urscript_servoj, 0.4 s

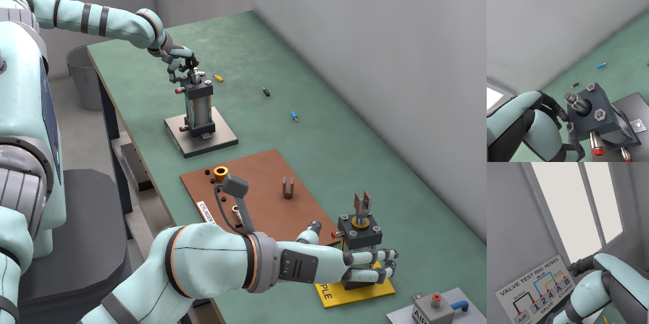R joints -26 77 43 129 70 -52 124, 410 -418 491, 72 57 -39, 63 -77 4, 81, tips 13 -10 103, 18 89 104, 3 90 105. L joints -14 77 -4 107 57 -62 77, 358 536 162, 0 0 -100, -85 -53 0, 11, tips 14 -23 90, 14 -56 91, 6 -36 62. Torso joints 427. Base. Camera 161 -938 1066, 18 76 -62, 97 -25 -3
servoj([-0.4506, 1.3472, 0.7429, 2.2580, 1.2162, -0.9049, 2.1632]) # right
rq_move(0) # right
set_thumb([0.013, -0.010, 0.103]) # right
set_index([0.018, 0.089, 0.104]) # right
set_middle([0.003, 0.090, 0.105]) # right
servoj([-0.2524, 1.3361, -0.0738, 1.8647, 0.9905, -1.0898, 1.3448]) # left
rq_move(220) # left
set_thumb([0.014, -0.023, 0.090]) # left
set_index([0.014, -0.056, 0.091]) # left
set_middle([0.006, -0.036, 0.062]) # left
set_torso([0.427])
set_base([0.000, 0.000, 0.0000])

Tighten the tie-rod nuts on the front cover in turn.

servoj([-0.2422, 1.3265, -0.0770, 1.8690, 0.9826, -1.1277, 1.3923]) # left
rq_move(228) # left
set_thumb([0.014, -0.026, 0.090]) # left
set_index([0.014, -0.053, 0.091]) # left
set_middle([0.005, -0.037, 0.062]) # left
